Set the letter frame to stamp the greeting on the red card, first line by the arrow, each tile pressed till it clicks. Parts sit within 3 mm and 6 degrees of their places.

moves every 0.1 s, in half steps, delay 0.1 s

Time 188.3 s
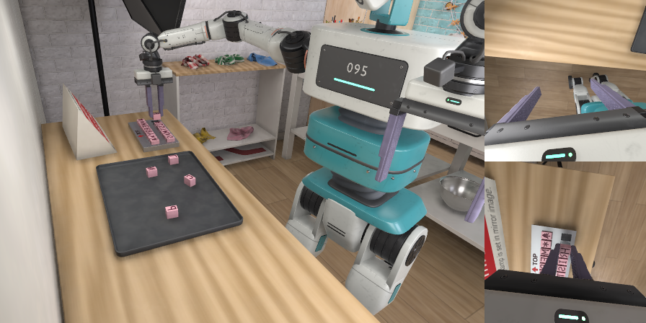C529 R426623557500600500588500548027e499538557 L579575365500600500431500572128e640533330

R499520501
R499522501
R500518500
R501516501
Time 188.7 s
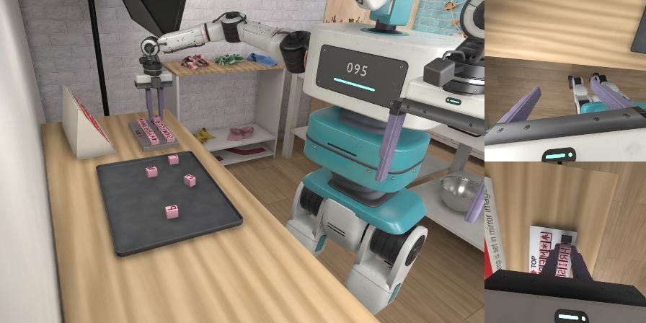C529 R425627557500600500588500548027e498539557 L579575365500600500431500572128e640533330

R500516500
R500524500
R500530500
R500524500
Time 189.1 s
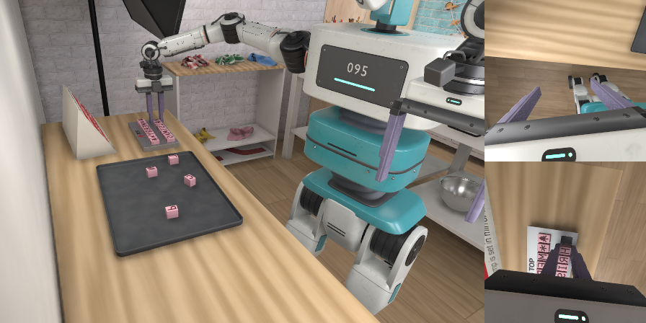C529 R426630557500600499588500548027e497540556 L580575364500600500431500572128e640533330

R500522500
R500510500
R500498500
R500496500
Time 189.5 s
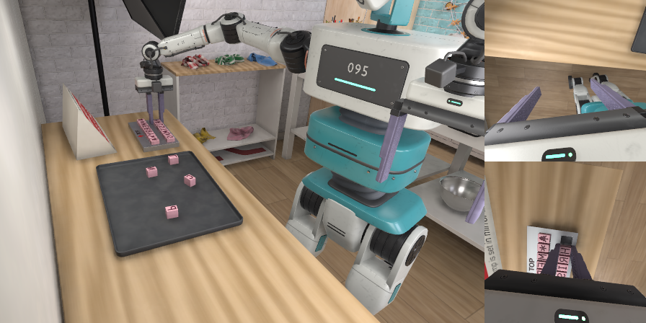C529 R426630557500600500588500548027e497540556 L579575365500600500431500572128e640533329

hold
hold
hold
R500496500500500500511
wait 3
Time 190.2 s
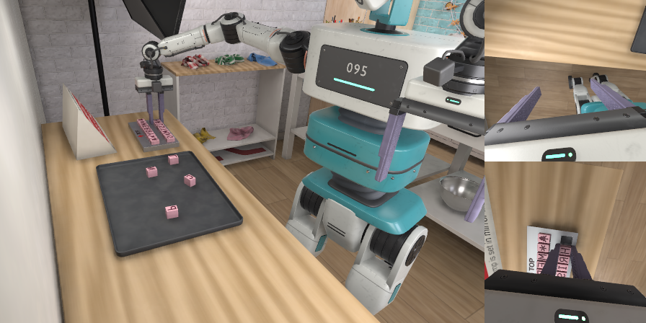C529 R426630557500600499588500548027e497540556 L579575365500600500431500572128e640533329

hold
hold
R500498500
R500482500
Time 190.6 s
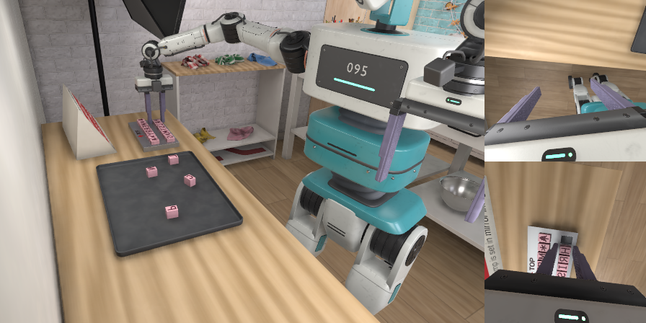C529 R425630557500600499588500548038e497539556 L579575365500600500431500572128e640533330

R501464499
R507460490500494500500
R513466476500486500504
R521474453500474500500e523492514
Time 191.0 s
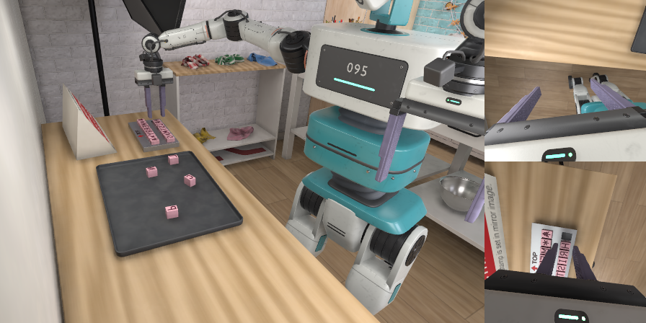C529 R426624556500600500587500550038e499538558 L579575365500600500431500572128e640533329

R533482431499464499500
R544490411500452497500
R553496394500442497500
R556500386499436499500
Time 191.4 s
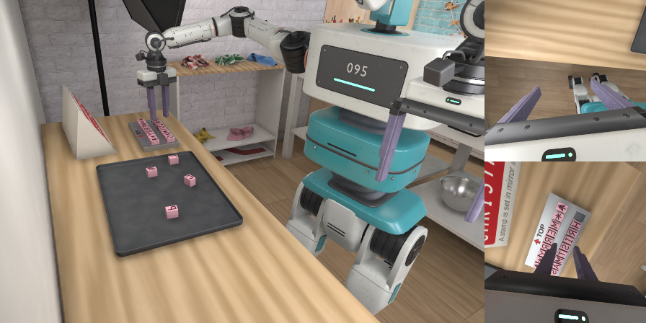C529 R433619542500600500570500571042e504535560 L579575365500600500431500572128e640533329

R557502384499436499500
R557500384497436497500
R557500384497438497500e476522487
R557502387499438496500
